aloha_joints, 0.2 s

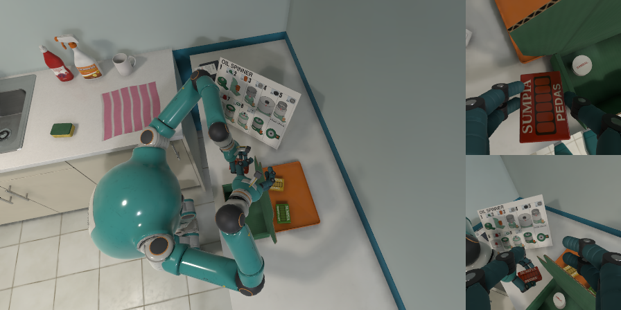R joints 118 56 -6 108 89 -98 129, 477 -79 389, 51 73 -46, 73 -65 -22, 48, tips 0 -33 146, 12 32 146, -12 32 147. L joints 140 66 -71 122 -76 86 -26, 443 59 138, 29 -17 -94, -43 -90 3, 49, tips 0 33 146, 12 -32 147, -12 -35 147. Torso joints 323. Base. Camera 361 -421 1164, 5 46 -89, 98 -19 -4
[2.445, 1.154, -1.238, 2.122, -1.331, 1.496, -0.456, 0.39, 0.000, 0.033, 0.146, 0.012, -0.032, 0.147, -0.012, -0.035, 0.147, 2.053, 0.972, -0.105, 1.878, 1.562, -1.705, 2.251, 0.38, 0.000, -0.033, 0.146, 0.012, 0.032, 0.146, -0.012, 0.032, 0.147, 0.323, 0.000, 0.000, 0.000]

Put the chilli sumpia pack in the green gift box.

[2.532, 0.951, -1.317, 2.070, -1.413, 1.518, -0.209, 0.27, 0.000, 0.027, 0.145, 0.012, -0.028, 0.146, -0.012, -0.028, 0.146, 2.054, 0.972, -0.105, 1.877, 1.562, -1.706, 2.251, 0.38, 0.000, -0.034, 0.146, 0.012, 0.032, 0.147, -0.012, 0.033, 0.146, 0.322, 0.000, 0.000, 0.000]
